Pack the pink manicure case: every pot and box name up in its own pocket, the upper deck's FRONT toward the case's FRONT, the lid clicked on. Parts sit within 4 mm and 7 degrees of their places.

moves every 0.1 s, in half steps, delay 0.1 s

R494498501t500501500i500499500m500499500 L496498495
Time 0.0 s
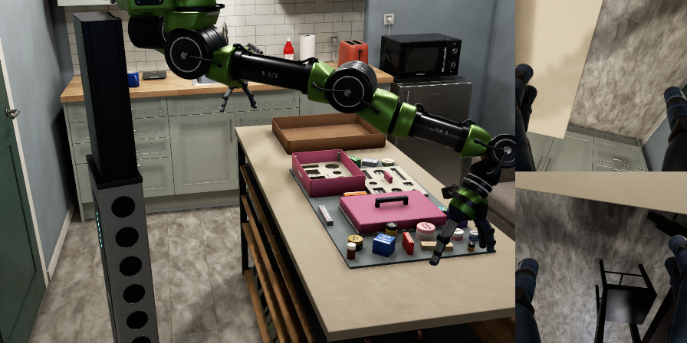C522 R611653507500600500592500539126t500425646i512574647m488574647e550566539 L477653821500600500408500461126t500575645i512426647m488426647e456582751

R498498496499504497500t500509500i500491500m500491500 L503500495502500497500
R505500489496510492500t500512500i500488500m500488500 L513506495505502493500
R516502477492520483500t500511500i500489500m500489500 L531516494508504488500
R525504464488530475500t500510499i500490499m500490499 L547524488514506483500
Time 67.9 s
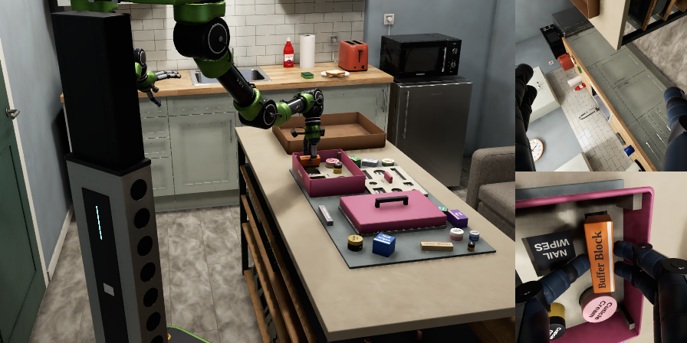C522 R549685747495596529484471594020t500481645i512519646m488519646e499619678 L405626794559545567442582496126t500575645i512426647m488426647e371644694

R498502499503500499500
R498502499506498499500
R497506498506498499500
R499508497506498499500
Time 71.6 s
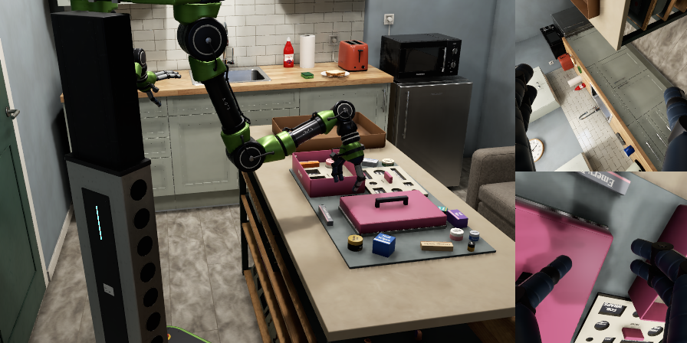C522 R573676656492599512442486580059t500461645i512538647m488538647e488639637 L405626794559545567442582496126t500575645i512426647m488426647e371644695

R539498345490478493500
R539498345491480492500
R536498345491480492500
R536500345493478493500
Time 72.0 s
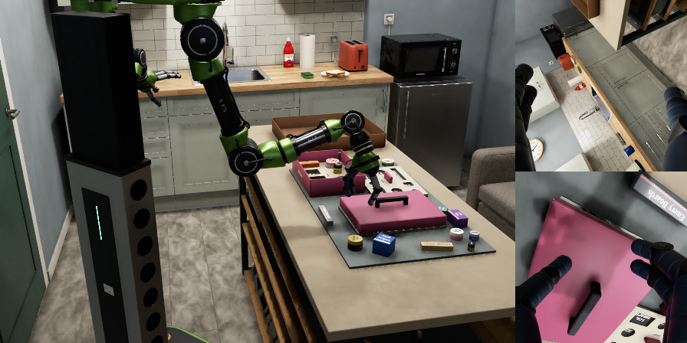C522 R580676629494600506431491572059t500461645i512538647m488538647e488640630 L405626794559545567442582496126t500575645i512426647m488426647e371644695

R538502346493478493500
R537508351493480493500
R532524369493482493500
R524540395495486494500
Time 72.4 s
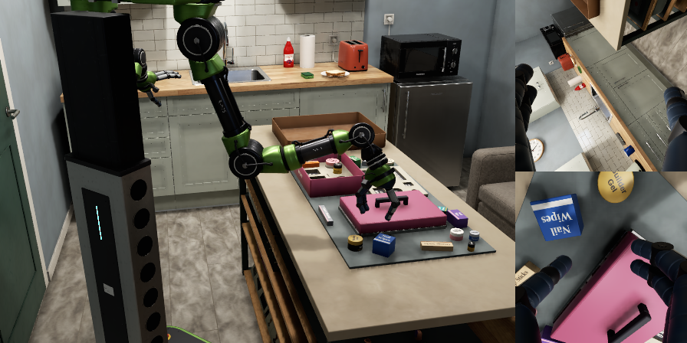C522 R586676606497600503423496564059t500461645i512538647m488538647e490639623 L405626794559545567442582496126t500575645i512426647m488426647e371644695

R515544433496490495500
R508536464
R502522487
hold
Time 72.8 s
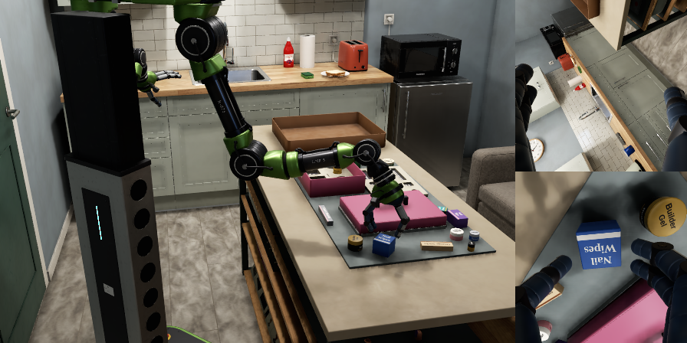C522 R589684591499600500419499559059t500461645i512538647m488538647e492638619 L405625794559545567442581496126t500575645i512426647m488426647e371644695

hold
hold
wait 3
R496498502
hold
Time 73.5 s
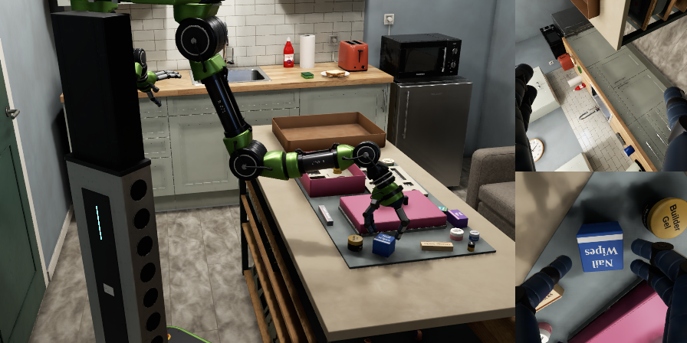C522 R589685591500600500419500559059t500461645i512538647m488538647e491639619 L405626794559545567442581496126t500575645i512426647m488426647e371644695

hold
hold
R498512499
R499524497
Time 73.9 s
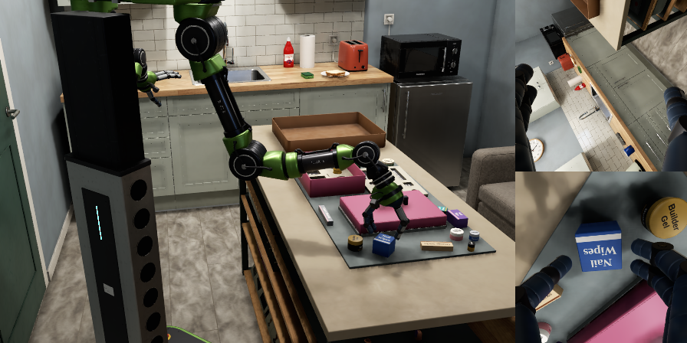C522 R589685591500600500419500559059t500461645i512538647m488538647e491639620 L405626794559545567442581496126t500575645i512426647m488426647e371644695

R499532497
R499528497t500504500i500496500m500496500
R498518499t500505500i500495500m500495500
Rt500505500i500495500m500495500
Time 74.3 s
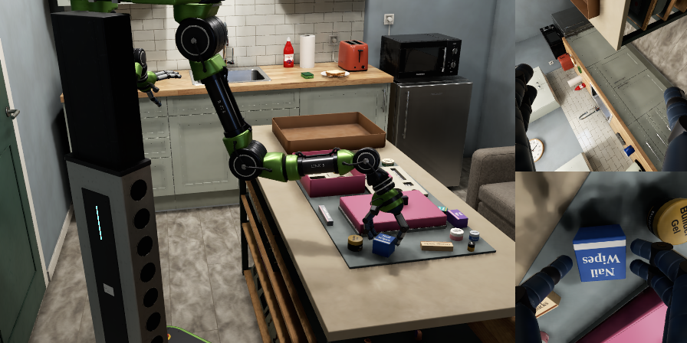C522 R589690591500600500419500559056t500463646i512536647m488536647e491639620 L405626794559545567442581496126t500575645i512426647m488426647e371644695

Rt500505500i500495500m500495500
Rt500505500i500495500m500495500
Rt500505500i500495500m500495500
Rt500502500i500499500m500498500
Rt500505499i500497499m500496499
Rt500509498i500494499m500494499
Rm500493498
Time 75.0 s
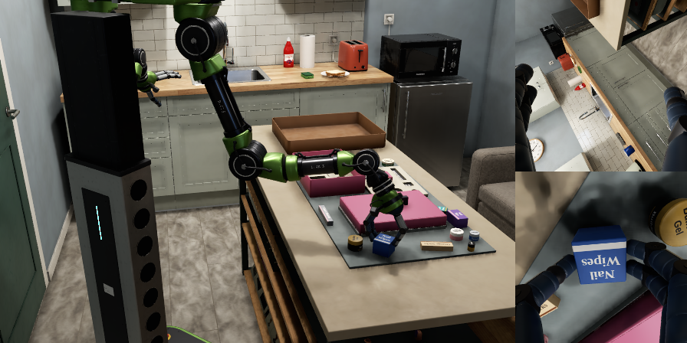C522 R590691591500600500419500559047t500468646i512532647m488531647e491639620 L405626794559545567442581496126t500575645i512426647m488426647e371644695

R497496501t500510498i500492499m500492498
R494482513501498498500
R490464529501496498500
R482436558500490500500
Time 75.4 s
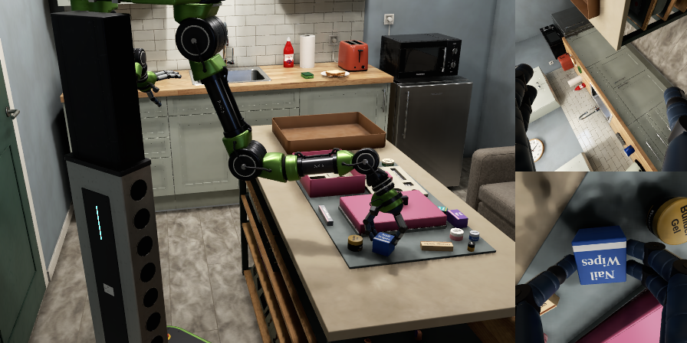C522 R589689592500600500419500558045t500469645i512531647m488531647e491639620 L405626794559545567442581496126t500575645i512426647m488426647e371644695

R474414584500486500500
R469404605500482500500
R466408617502482501500
R462428629501480503500
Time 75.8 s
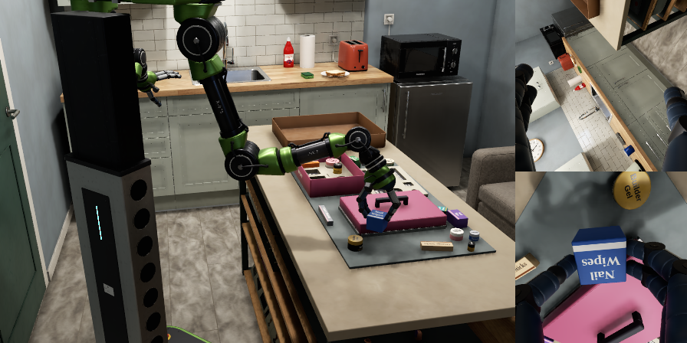C522 R586676606501600500414501551045t500469645i512531647m488531647e487640623 L405626794559545567442581496126t500575645i512426647m488426647e371644695

R461448638501478503500
R459472644502478501500
R458486646502476501500
R457496648502476501500
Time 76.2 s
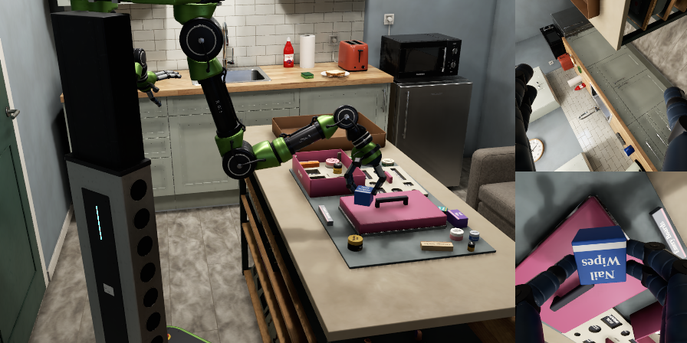C522 R579667630500600500408500540045t500469645i512531647m488531647e483641628 L405626794559545567442581496126t500575645i512426647m488426647e371644695

R458498646502476501500
R457500648503476502500
R458498646502476501500
R460498647501476503500
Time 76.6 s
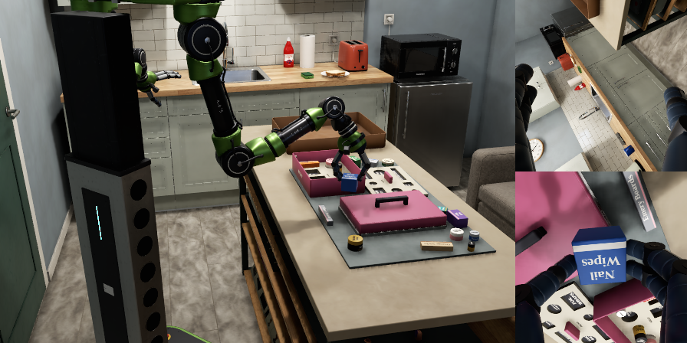C522 R573667656499600500404499526045t500469645i512531647m488531647e480642633 L405626794559545567442581496126t500575645i512426647m488426647e371644695

R460498647501478503500
R460498647502478501500
R460498647503476502500
R458498646502476501500
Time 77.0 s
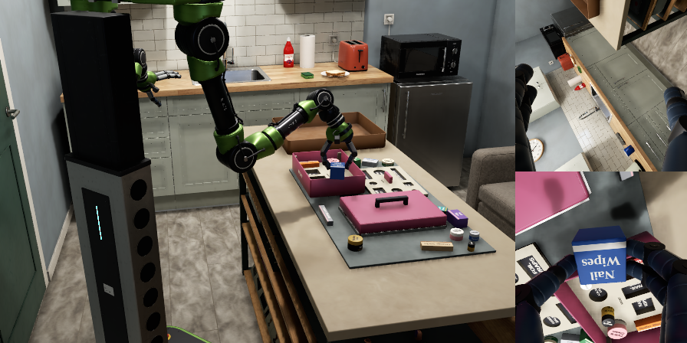C522 R566667682498600499401498513045t500469645i512531647m488531647e481641639 L405626794559545567442581496126t500575645i512426647m488426647e371644695

R458498646502476501500
R458504646502476501500
R458510646502476501500
R460528643502478501500
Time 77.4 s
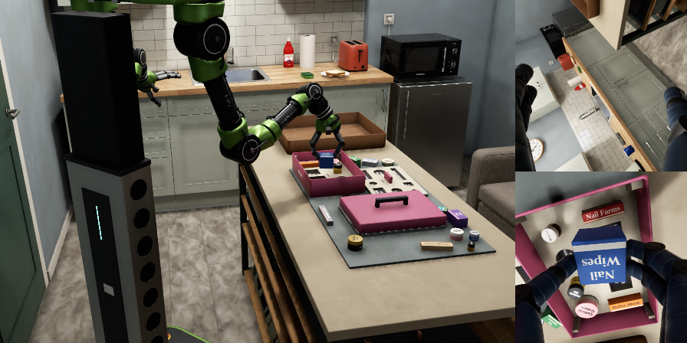C522 R559668708498600499400498498045t500469645i512531647m488531647e484638648 L405626794559545567442581496126t500575645i512426647m488426647e371644695

R463546635502480501500
R468564614502482501500
R474570587502486501500
R484560552502490501500
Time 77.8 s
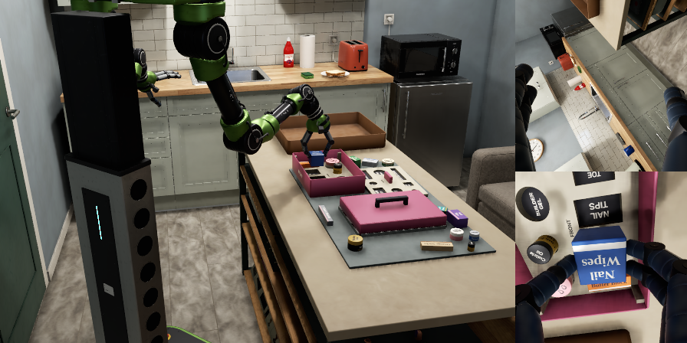C522 R553676730497600498401497487045t500469645i512531647m488531647e486634659 L405626794559545567442581496126t500575645i512426647m488426647e371644695

R492542526
R497522508
hold
hold
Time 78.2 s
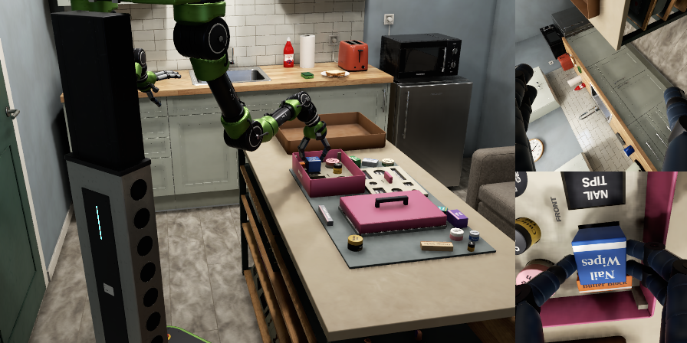C522 R552683736496600499401496483045t500469645i512531647m488531647e487633663 L405626794559545567442582496126t500575645i512426647m488426647e371644694

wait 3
R499498497
R501498496
hold
hold
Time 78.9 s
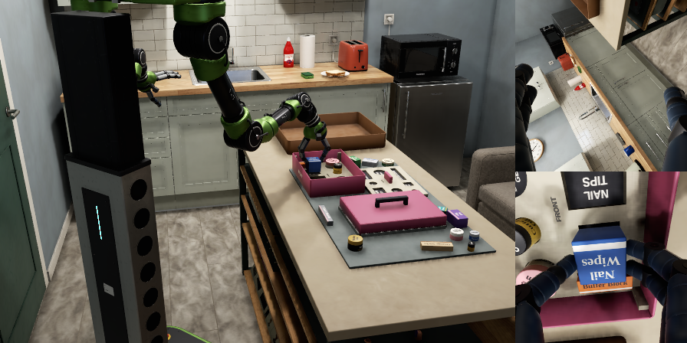C522 R552684735497600499401496483045t500469645i512531647m488531647e487633662 L405626794559545567442582496126t500575645i512426647m488426647e371644694

hold
R498504499
R498508499497500501500
R498514499
R498514499
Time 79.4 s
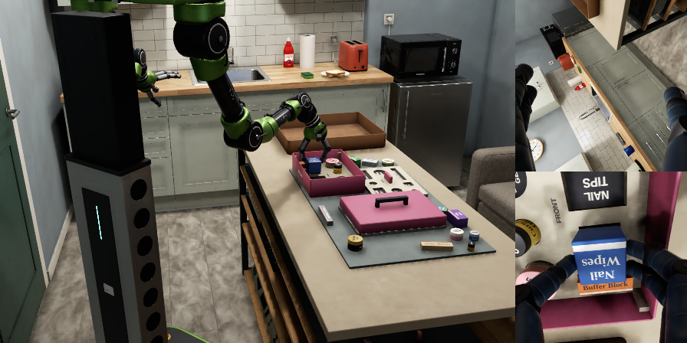C522 R552684735496600499401496483045t500469645i512531647m488531647e487633663 L405626794559545567442582496126t500575645i512426647m488426647e371644694

R498522499
R498524499
R498520499
hold
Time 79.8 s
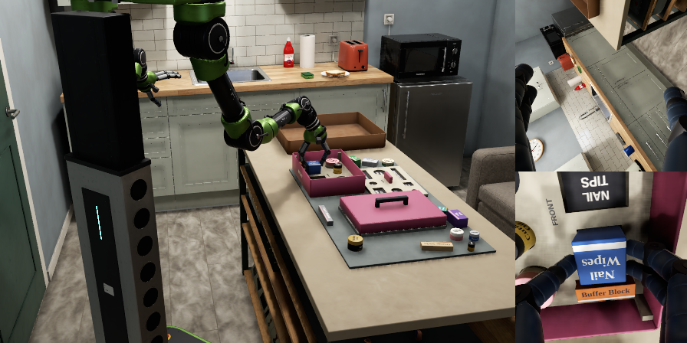C522 R552688735496600498401496483045t500469645i512531647m488531647e487633663 L405626794559545567442582496126t500575645i512426647m488426647e371644694

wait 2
Rt500507498i500494498m500495499
R499498497t500502500i500498500m500498500
Rt500499500i500501500m500501500
Rt500498500i500502500m500502500
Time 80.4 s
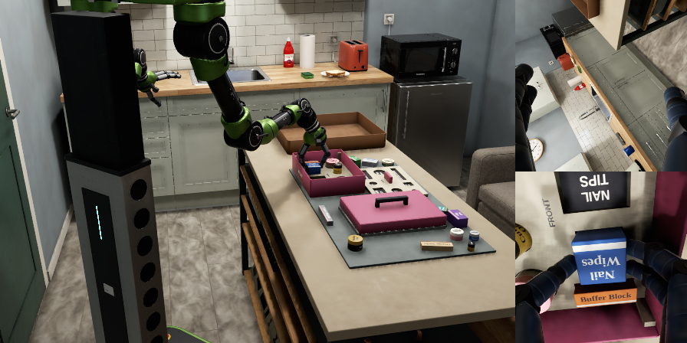C522 R552689735496600498401496483046t500468645i512531647m488531647e487633663 L405626794559545567442582496126t500575645i512426647m488426647e371644694

Rt500497500i500503500m500503500
Rt500497500i500503500m500503500
hold
hold
R499496497
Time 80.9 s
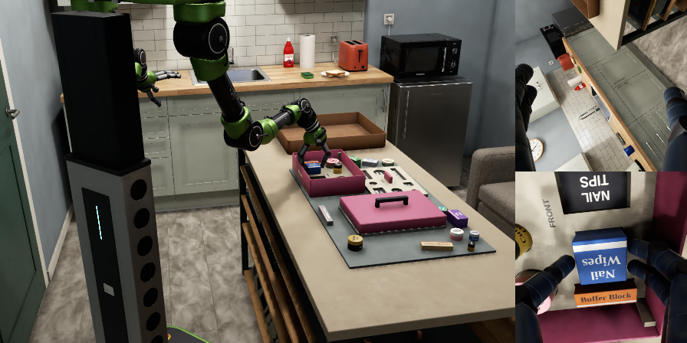C522 R552689735496600498401496483053t500464645i512535647m488535647e487633663 L405626794559545567442582496126t500575645i512426647m488426647e371644694

R500482493
R501464484500504500500t500501500i500499500m500499500
R505438457501516498500
R508422425501528498500
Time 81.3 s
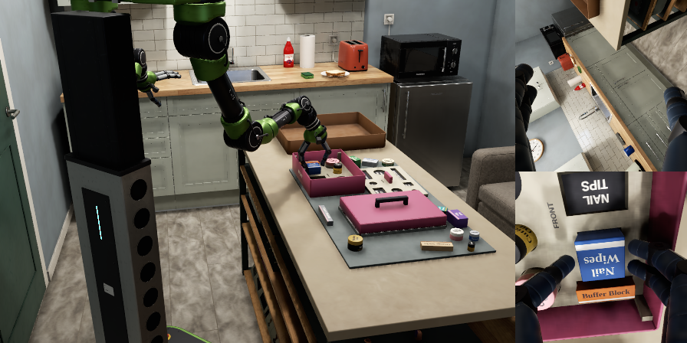C522 R552686734496600498401496485053t500464645i512535647m488535647e486633662 L405626794559545567442582496126t500575645i512426647m488426647e371644694

R513432390500542500500
R516456363500552500500
R519480348498558499500
R519492341498560499500
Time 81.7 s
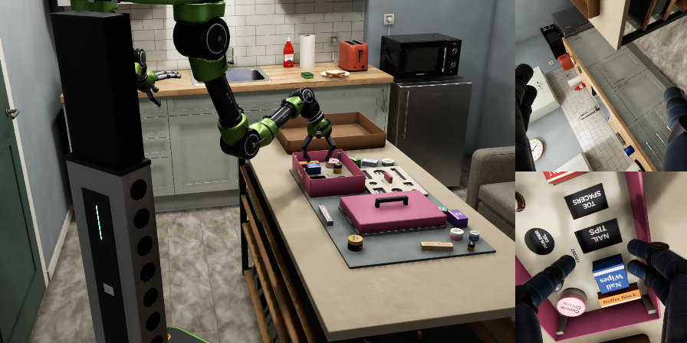C522 R554675716497600500401497510052t500465646i512534647m488534647e484636655 L405626794559545567442582496126t500575645i512426647m488426647e371644694

R520498339498560499500
R520500339498560499500
R520502339498562499500
R519500341498562499500
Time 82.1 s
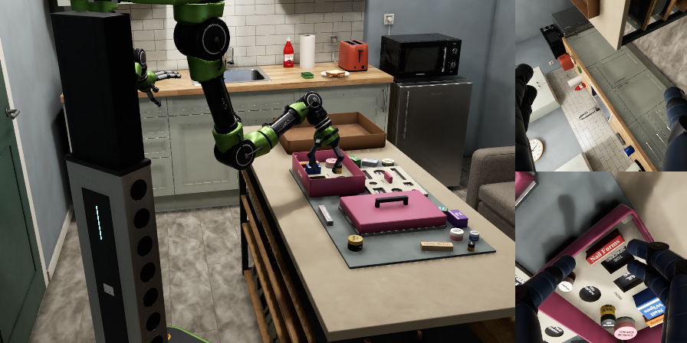C522 R558675688498600501410498544052t500465646i512534647m488534647e480640643 L405626794559545567442582496126t500575645i512426647m488426647e371644695

R519500341498562499500
R519500341498560499500
R520500339498560499500
R520500339498560499500
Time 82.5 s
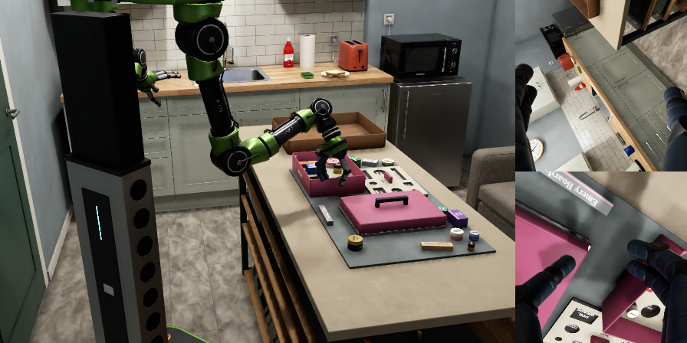C522 R561675661499600502432498573052t500465646i512534647m488534647e477642635 L405626794559545567442582496126t500575645i512426647m488426647e371644695

R519500341497562501500
R519500341497562501500
R519500341497560501500
R521502342497560498500
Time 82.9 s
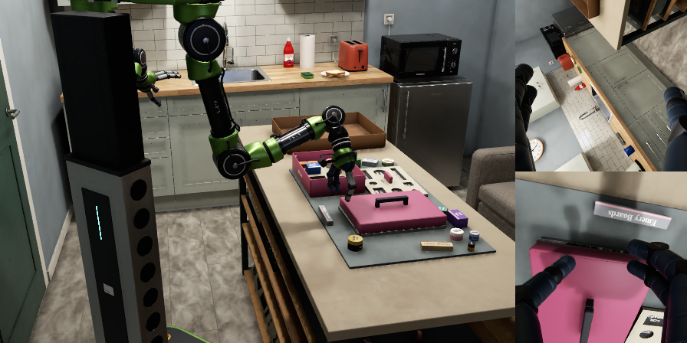C522 R565675634499600502462498593052t500465646i512534647m488534647e478642631 L405626794559545567442582496126t500575645i512426647m488426647e371644695

R520512344497560498500
R519524348497558498500
R516544368497550501500
R512560394497540501500
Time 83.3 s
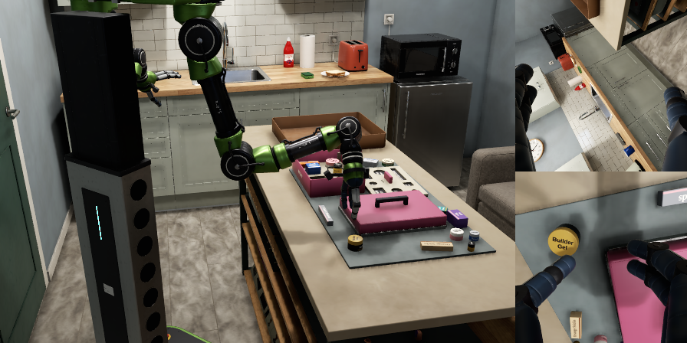C522 R568678608500600501497499600052t500465646i512534647m488534647e483641627 L405626794559545567442582496126t500575645i512426647m488426647e371644695

R508558432497526501500
R502544465
R499522487
R498508496
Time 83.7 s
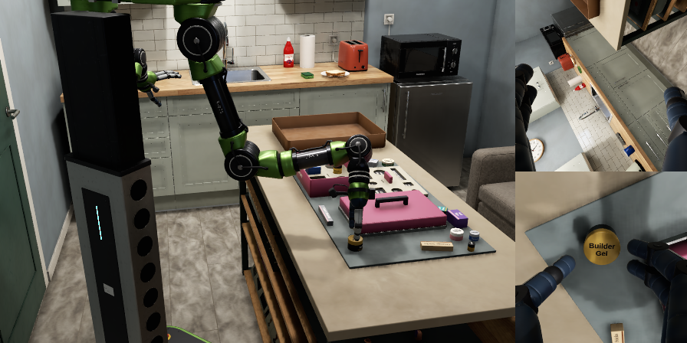C522 R570687596500600500512500599052t500465646i512534647m488534647e487640623 L405625794559545567442581496126t500575645i512426647m488426647e371644695

hold
hold
hold
R497512501501500498500
R496526502
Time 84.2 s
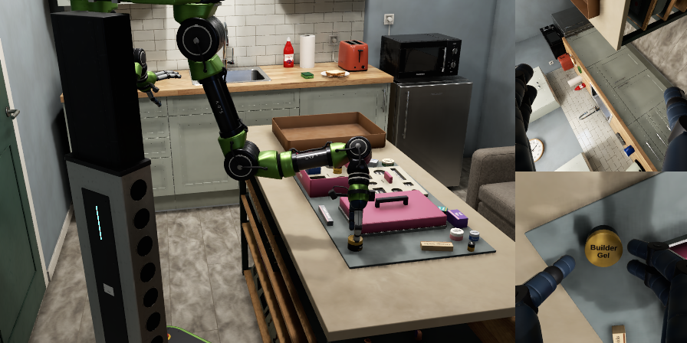C522 R570688596500600500512500599052t500465646i512534647m488534647e487640623 L405626794559545567442581496126t500575645i512426647m488426647e371644695

R496534502
R497530501t500504500i500495500m500495500
R498518499t500505500
Rt500505500i500495500m500495500
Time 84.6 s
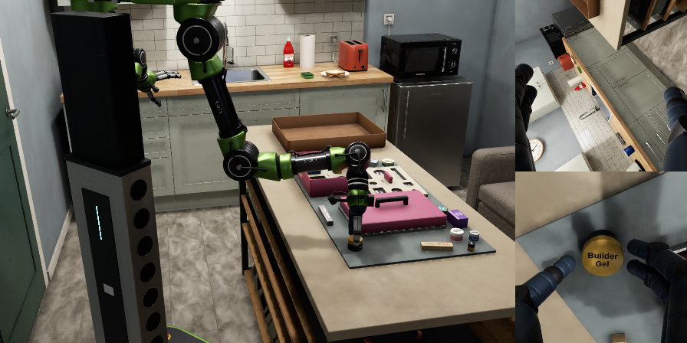C522 R570692597500600500512500599052t500465646i512534647m488534647e486641623 L405626794559545567442581496126t500575645i512426647m488426647e371644695

Rt500505500i500494500m500494500
Rt500505500i500494500m500494500
Rt500505500i500494500m500494500
Rt500501499i500499499m500499499
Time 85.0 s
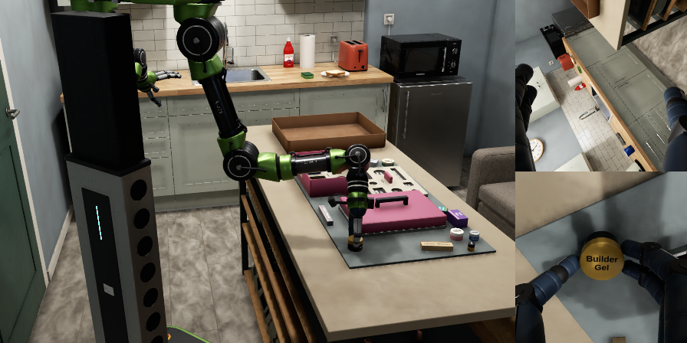C522 R570694596500600500512500599038t500471646i512527647m488527647e486641623 L405626794559545567442581496126t500575645i512426647m488426647e371644695

Rt500505499i500497499m500497499
R497500501t500508497i500494498m500495498
Rt500510497i500493498m500493498
R497496501t500509498
R498484503i500492498
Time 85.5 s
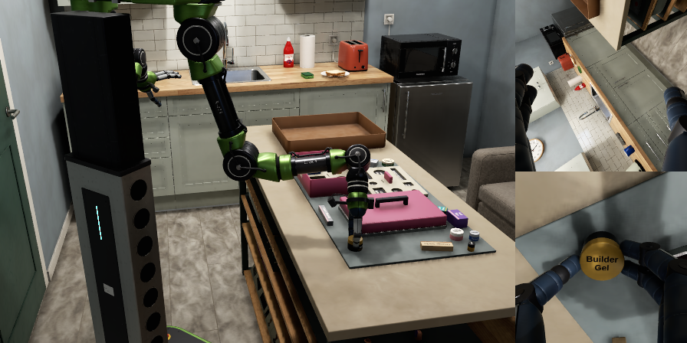C522 R570694597500600500512500599036t500473645i512526647m488526647e486641623 L405626794559545567442581496126t500575645i512426647m488426647e371644695

R499466512500498500500
R501436534500492500500
R503412560500486500500
R502402589500480500500
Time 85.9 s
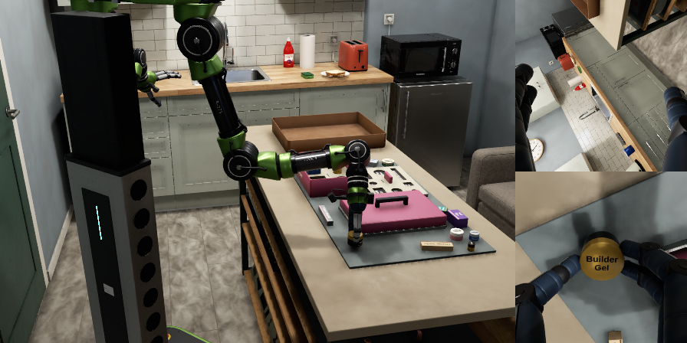C522 R570689599500600500510500599036t500473645i512526647m488526646e486641624 L405626794559545567442581496126t500575645i512426647m488426647e371644695

R505406610500474500500
R505428627500470500500
R507452638500468500500
R505474644502466501500
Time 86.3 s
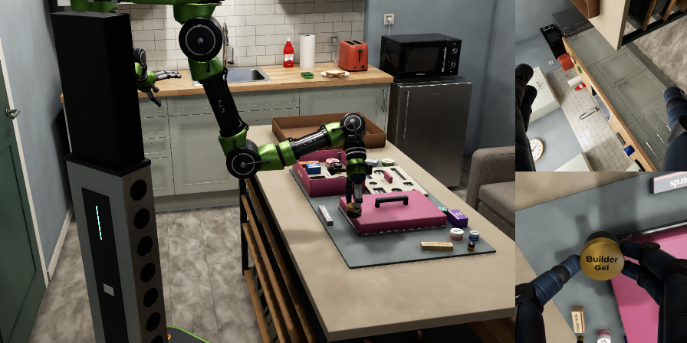C522 R571673616501600500496500600036t500473645i512526647m488526646e487640628 L405626794559545567442581496126t500575645i512426647m488426647e371644695

R507488648502466501500
R507496648502464501500
R507498648502464501500
R507500648503464499500
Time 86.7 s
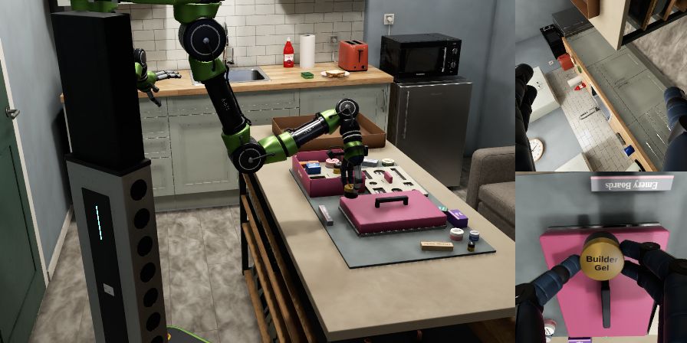C522 R573670642500600499476501597036t500473645i512526647m488526646e489639635 L405626794559545567442581496126t500575645i512426647m488426647e371644695

R507498648503466499500
R507498648501466498500
R507498648501466498500
R507498648500464500500
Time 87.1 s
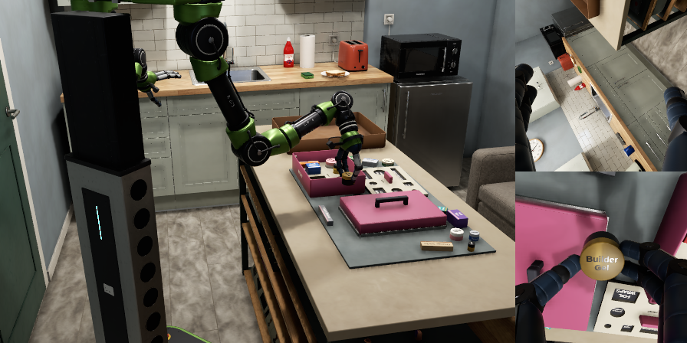C522 R574670664500600500458500591036t500473645i512526647m488526646e493636644 L405626794559545567442581496126t500575645i512426647m488426647e371644695

R507498648502464501500
R507502648502464501500
R507510645503466499500
R506530633501470498500
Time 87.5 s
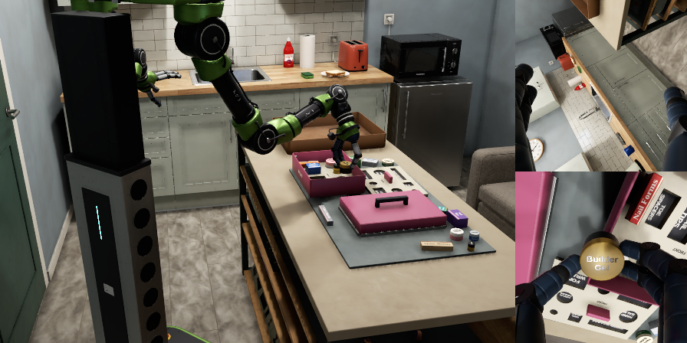C522 R577671694500600499438500578036t500473645i512526647m488526646e499631656 L405626794559545567442581496126t500575645i512426647m488426647e371644695

R505548613501474498500
R503564580501480498500
R502570550503488499500
R500558522503494499500
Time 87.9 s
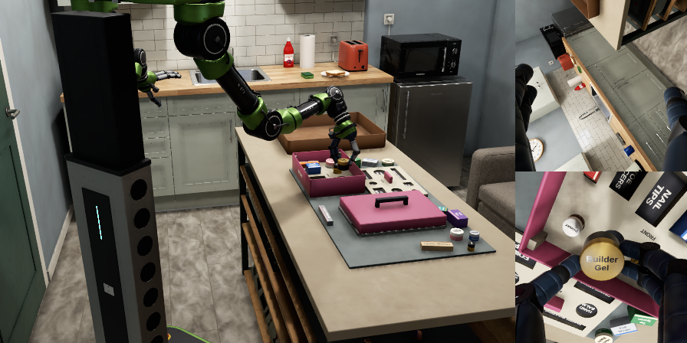C522 R578676713500600499427501568036t500473645i512526647m488526646e503624667 L405626794559545567442581496126t500575645i512426647m488426647e371644694

R500540507
R498518499
hold
hold
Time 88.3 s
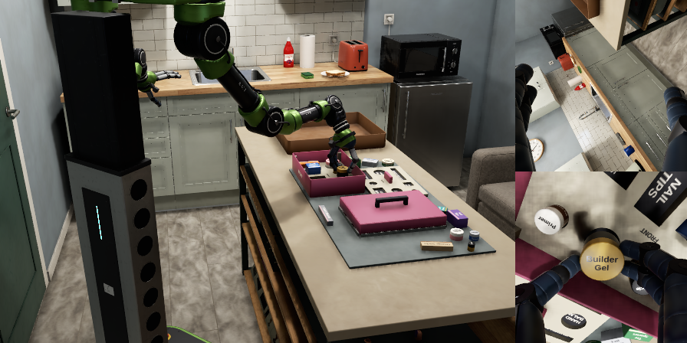C522 R578686718500600500424500565036t500473645i512526647m488526646e503622668 L405626794559545567442582496126t500575645i512426647m488426647e371644694

hold
R500504500
R500508500
R498512499
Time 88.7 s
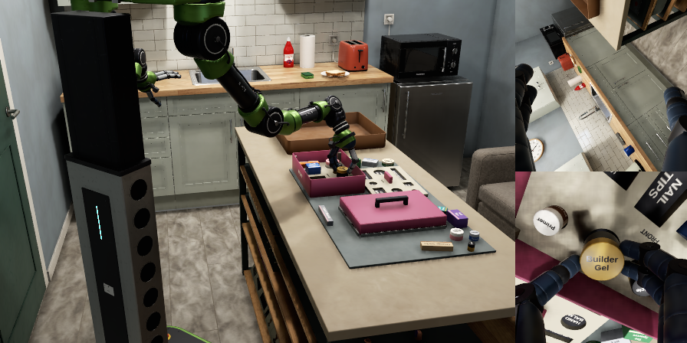C522 R578687718500600500424500565036t500473645i512526647m488526646e503623668 L405626794559545567442582496126t500575645i512426647m488426647e371644694

R499516497
R499522497
R499524497
R497518498
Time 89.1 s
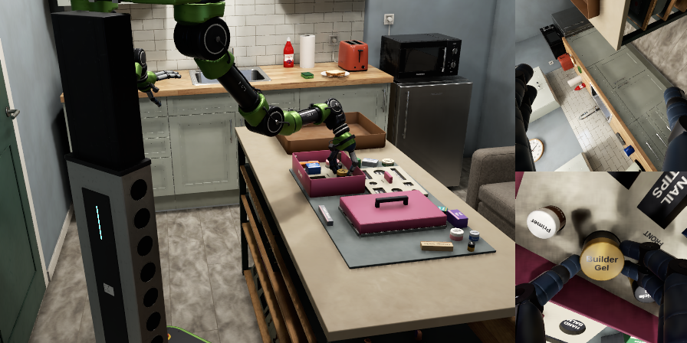C522 R578690718500600500424500565036t500473645i512526647m488526646e504622669 L405626794559545567442582496126t500575645i512426647m488426647e371644694

hold
hold
hold
Rt500506499i500494499m500495499
Rt500502500i500498500m500498500
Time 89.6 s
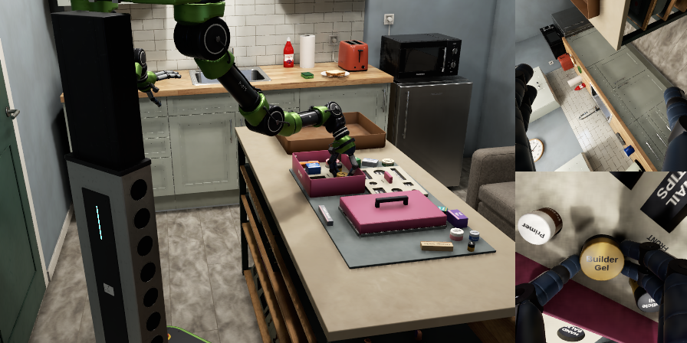C522 R578692718500600500424500565036t500473645i512526647m488526646e504622669 L405626794559545567442582496126t500575645i512426647m488426647e371644694

Rt500499500i500501500m500501500
Rt500498500i500502500m500502500
Rt500497500i500503500m500504500
Ri500503500
hold
Rt500499500
Rt500499500m500501500
R499486497
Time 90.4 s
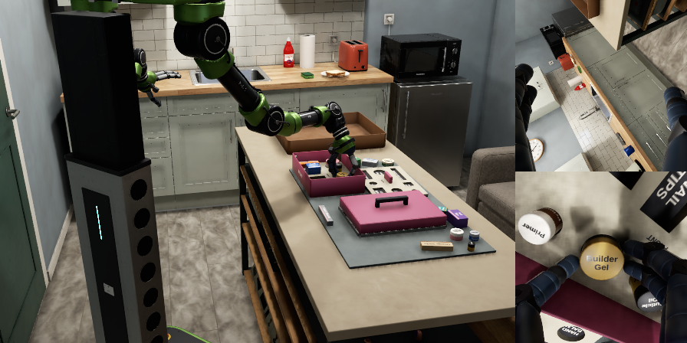C522 R578692718500600500424500565044t500469646i512530647m488530647e504622669 L405626794559545567442582496126t500575645i512426647m488426647e371644694

R501468496t500496500i500504500m500504500
R507436483503506499500t500491500i500509500m500508500
R515412467504512498500t500492500m500508500
R528396442505524496500
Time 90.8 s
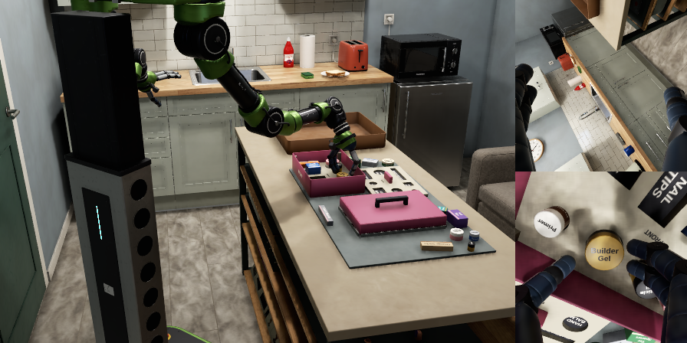C522 R579686716500600501425500566055t500463646i512535647m488535647e503623668 L405626794559545567442582496126t500575645i512426647m488426647e371644694

R540394421505532496500
R547398404507540497500
R551402397508542496500
R555408392506544495500
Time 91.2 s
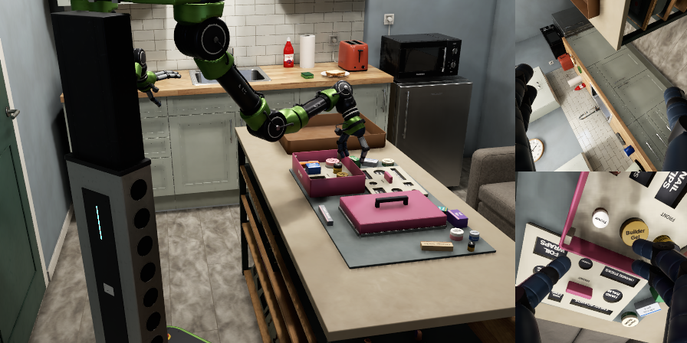C522 R586668703503600504439498579061t500460645i512539647m488539647e505624662 L405626794559545567442582496126t500575645i512426647m488426647e371644694

R557414389505546493500
R560432384506550492500
R562452378506552492500
R565474373504554491500
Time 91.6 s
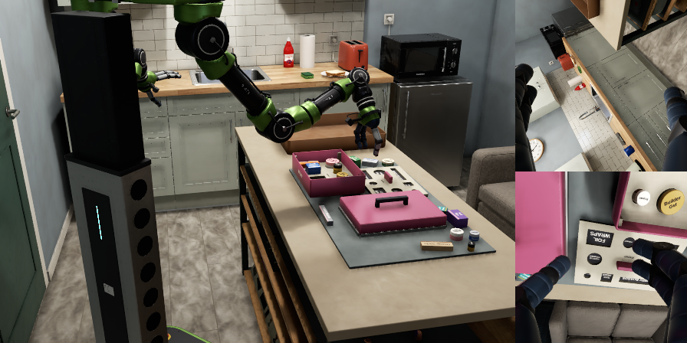C522 R596654684509599507464497593062t500460645i512539647m488539647e512623656 L405626794559545567442582496126t500575645i512426647m488426647e371644694

R567488371504554491500
R561496379502552489500
R555498392502546489500
R539498418501534491500
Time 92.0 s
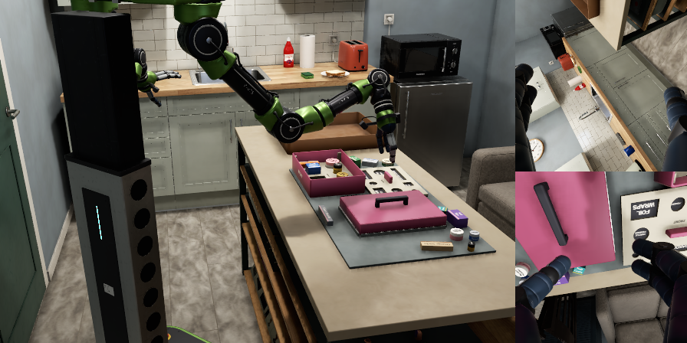C522 R608652662517598505494496600062t500460645i512539647m488539647e519621649 L405626794559545567442582496126t500575645i512426647m488426647e371644694

R526498445501524496500
R512498472
hold
R497498498
